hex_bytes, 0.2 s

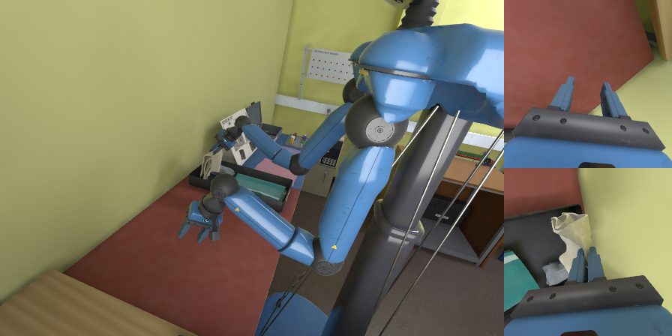R -125 523 1173, -58 79 20, -75 -62 26, 9. L -113 556 600, -40 91 14, -91 -37 -22, 50. Base. Camera 704, 6 45 89, 99 -14 0

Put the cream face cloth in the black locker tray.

7FE7D88DF800800800F1E80080080080080080077D800800800
